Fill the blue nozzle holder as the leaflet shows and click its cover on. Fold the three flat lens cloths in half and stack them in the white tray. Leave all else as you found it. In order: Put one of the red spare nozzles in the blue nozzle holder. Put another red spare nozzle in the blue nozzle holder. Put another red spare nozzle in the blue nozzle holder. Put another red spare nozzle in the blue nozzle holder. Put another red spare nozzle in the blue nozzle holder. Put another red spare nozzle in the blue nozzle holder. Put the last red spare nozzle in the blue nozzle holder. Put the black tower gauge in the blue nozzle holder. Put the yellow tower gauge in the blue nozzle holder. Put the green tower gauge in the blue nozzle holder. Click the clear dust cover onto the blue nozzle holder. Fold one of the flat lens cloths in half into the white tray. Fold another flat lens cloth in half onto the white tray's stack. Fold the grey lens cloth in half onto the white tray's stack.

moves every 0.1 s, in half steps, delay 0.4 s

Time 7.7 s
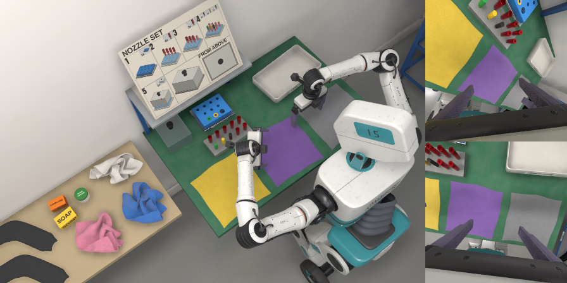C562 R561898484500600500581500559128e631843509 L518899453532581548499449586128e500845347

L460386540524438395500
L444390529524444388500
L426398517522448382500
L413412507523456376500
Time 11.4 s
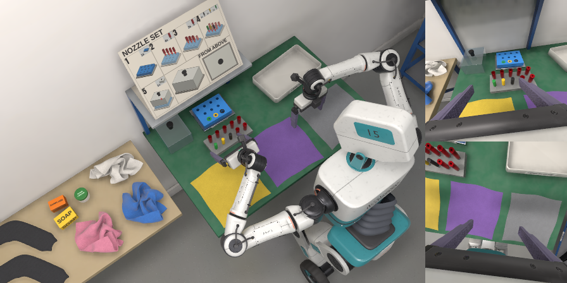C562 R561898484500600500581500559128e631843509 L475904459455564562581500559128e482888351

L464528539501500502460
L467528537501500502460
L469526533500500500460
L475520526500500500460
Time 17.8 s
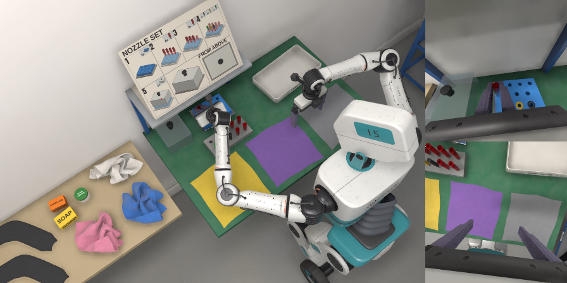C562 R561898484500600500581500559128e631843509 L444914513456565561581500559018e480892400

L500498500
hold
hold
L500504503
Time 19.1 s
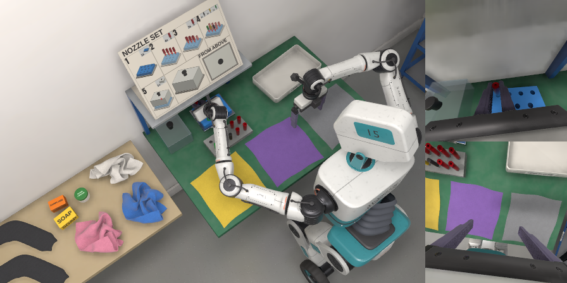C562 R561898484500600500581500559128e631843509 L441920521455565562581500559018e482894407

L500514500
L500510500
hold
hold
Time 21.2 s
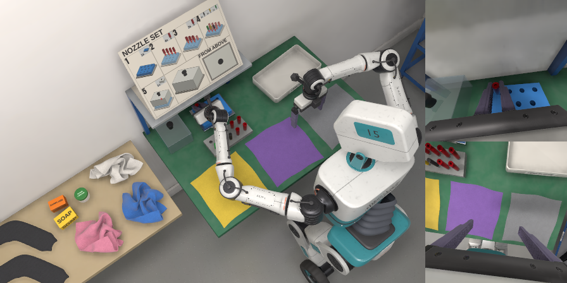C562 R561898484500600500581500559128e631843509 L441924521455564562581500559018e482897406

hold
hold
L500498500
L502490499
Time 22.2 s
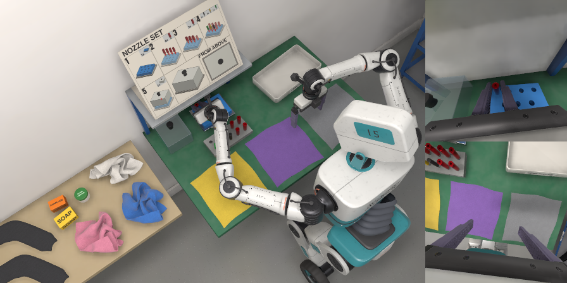C562 R561898484500600500581500559128e631843509 L441923520455564562581500559025e482896406

hold
hold
hold
L509500486
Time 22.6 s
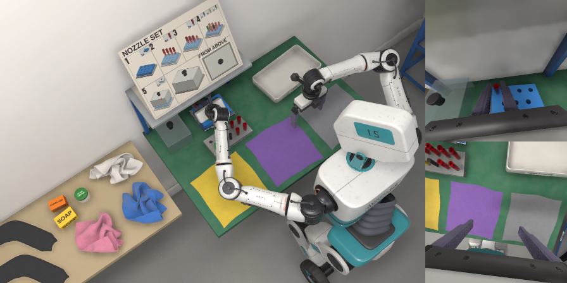C562 R561898484500600500581500559128e631843509 L443916518455564562581500559025e481894404

L519500471e490496470
L526500458
L534500448
L539500439
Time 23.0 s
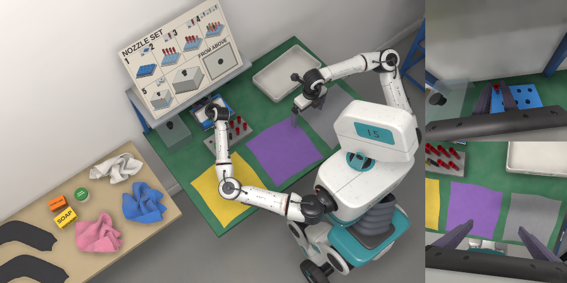C562 R561898484500600500581500559128e631843509 L443916518455564562581500559025e481894404

L541498435499500498503
L543500434
L543500434
L541502438
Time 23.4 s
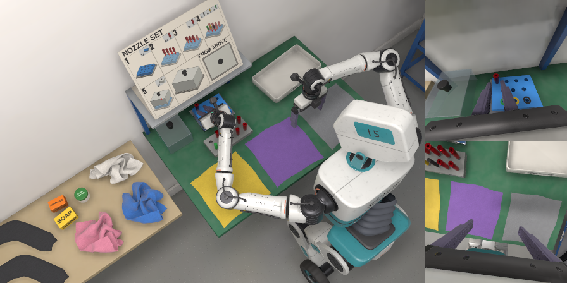C562 R561898484500600500581500559128e631843509 L451916506455564562581500559025e478894392

L536506444499500498503e500492450
L526514458
L520520473
L511528487
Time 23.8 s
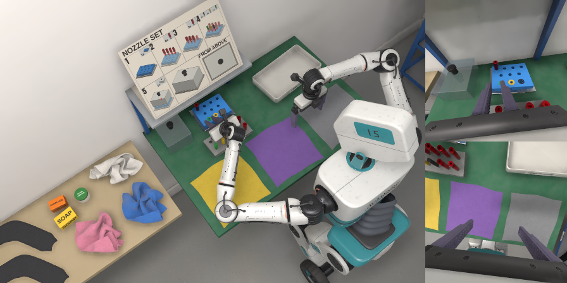C562 R561898484500600500581500559128e631843509 L459916493455564562581500559028e477894382

L503530498
L500530500
L500526500
L500520500
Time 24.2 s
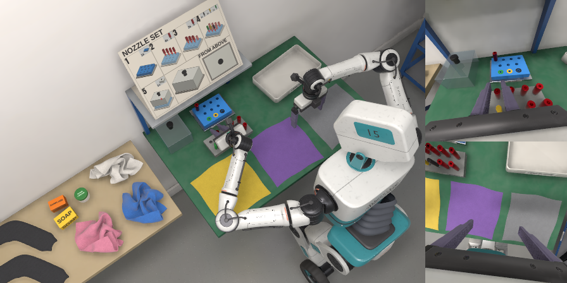C562 R561898484500600500581500559128e631843509 L464919485455564562581500559028e477894373

L500512500
L500506500
hold
hold
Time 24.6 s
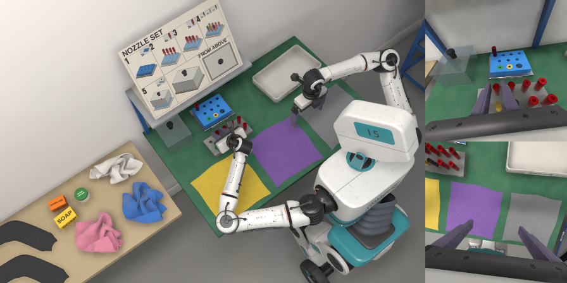C562 R561898484500600500581500559128e631843509 L464925485455564562581500559028e478896372

hold
L500500500500500500493
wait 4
L500500500500500500493
hold
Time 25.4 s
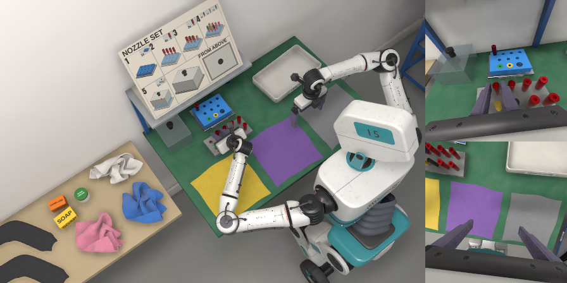C562 R561898484500600500581500559128e631843509 L464926485455564562581500559028e478897372

L500500500500500500493
hold
hold
L500494500
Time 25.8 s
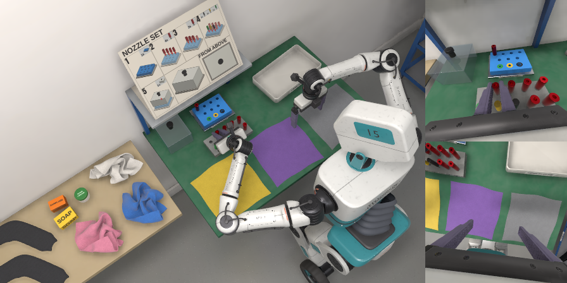C562 R561898484500600500581500559128e631843509 L464926485455564562581500559018e478897372

L500488500
L500480500
L500474500
L500466500
L499464506
L491466522
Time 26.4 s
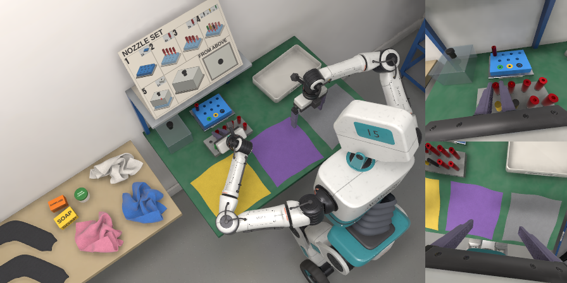C562 R561898484500600500581500559128e631843509 L464925485455565562581500559018e478896372

L482472540
L477482559
L473492572501500502500e501496566
L471500576e504492566
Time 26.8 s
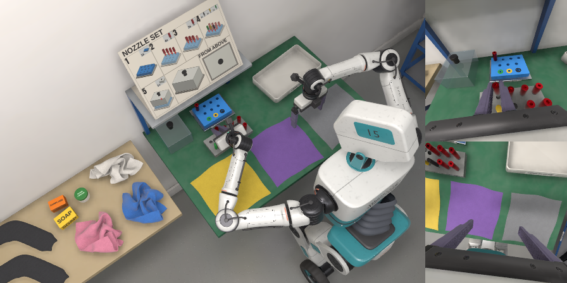C562 R561898483500600500581500559128e631843509 L464917486455564562581500559018e477895373

L469500575
L469500575
L471500576501500502500
L472502570
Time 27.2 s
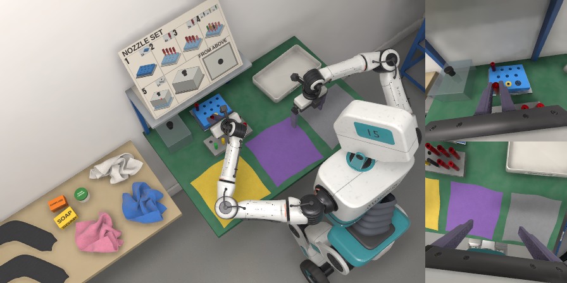C562 R561898484500600500581500559128e631843509 L459914500455565562581500559018e477894385

L475502563
L481508549
L487514532
L492512516
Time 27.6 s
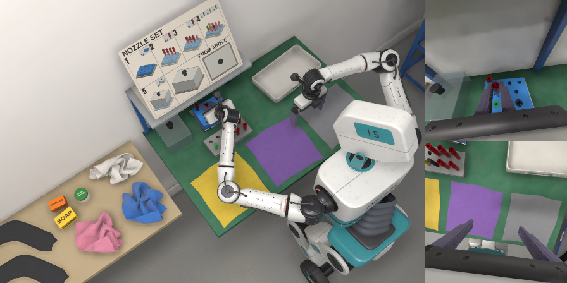C562 R561898484500600500581500559128e631843508 L452915516455565562581500559018e480893401

hold
hold
hold
L500504500
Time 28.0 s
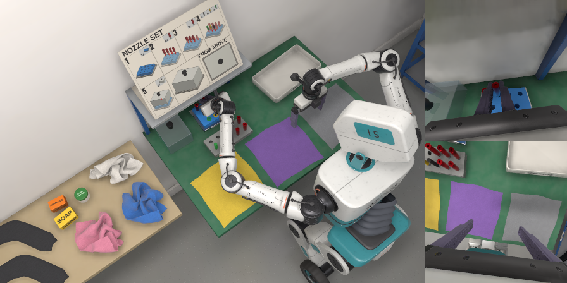C562 R561898484500600500581500559128e631843508 L448917525455565562581500559018e484893411

L500508500
L500510500
L500512500
L500516500
L500520500
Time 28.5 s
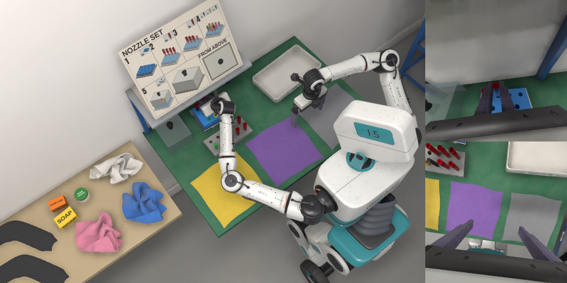C562 R561898484500600500581500559128e631843508 L448918526455564562581500559018e484894411

L500520500
L500518500
L500516500
L500512500
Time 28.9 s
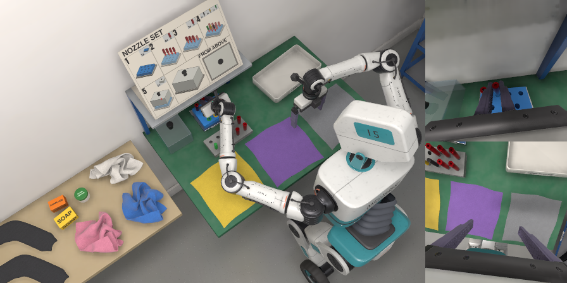C562 R561898484500600500581500559128e631843508 L448920526455564562581500559018e484895411

L500506500
hold
hold
L500502500500500500510
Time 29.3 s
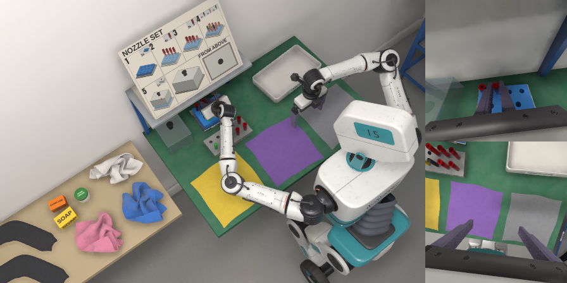C562 R561898484500600500581500559128e631843509 L448924526455564562581500559018e484897411

L500502500500500500507
hold
hold
hold
L500496500
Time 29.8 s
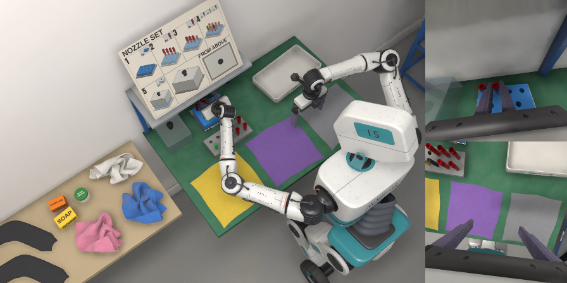C562 R561898484500600500581500559128e631843509 L448924526455564562581500559019e484897410

L503490498
L504484495
L504476492e496484495
L506472491e496480498
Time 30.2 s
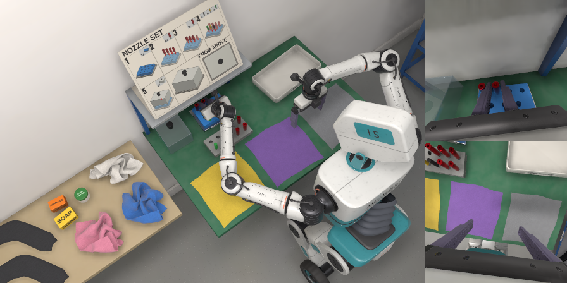C562 R561898484500600500581500559128e631843508 L448925526455564562581500559025e484897410

L507472490
L507476490
L504484495
L502496499
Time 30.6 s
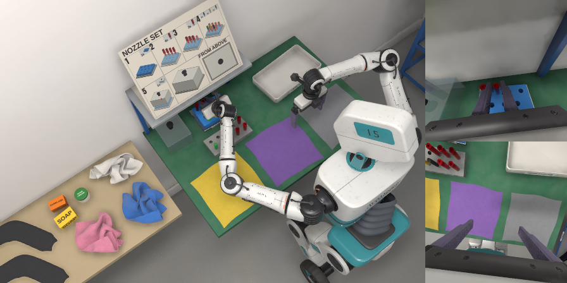C562 R561898484500600500581500559128e631843509 L449920524455564562581500559025e483895410

hold
hold
L511500487
L520500473
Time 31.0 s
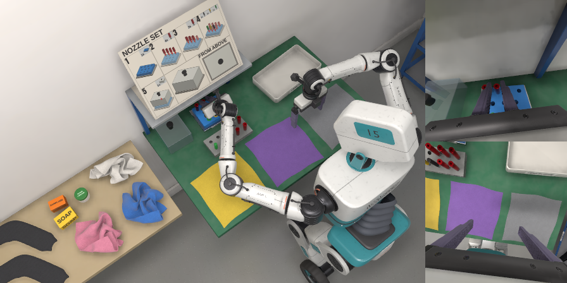C562 R561898484500600500581500559128e631843509 L450916523455564562581500559025e482893408

L526498458
L534498448
L540498443
L544500438499500498503e488498447
L544502435e490494450
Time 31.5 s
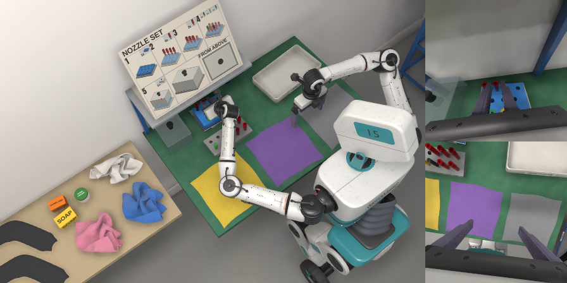C562 R561898484500600500581500559128e631843509 L453916520455564562581500559025e481893406

L544502435e492496449
L542504439
L537504446
L528512460
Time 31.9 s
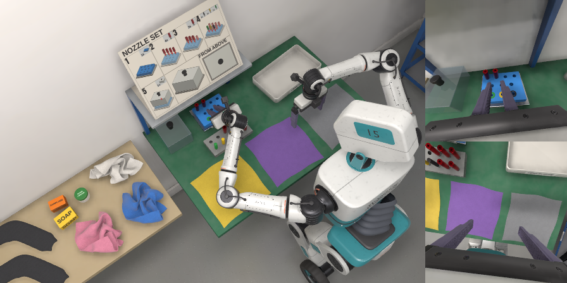C562 R561898484500600500581500559128e631843509 L461916508455564562581500559025e479894395

L519520476
L509528488
L502530496
L500528500
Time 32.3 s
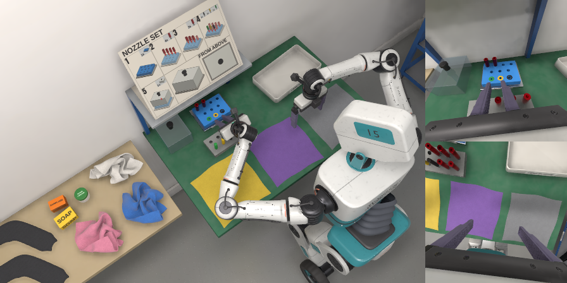C562 R561898483500600500581500559128e631843509 L471916493455564562581500559028e477894383

L500526500
L500520500
L500514500
hold
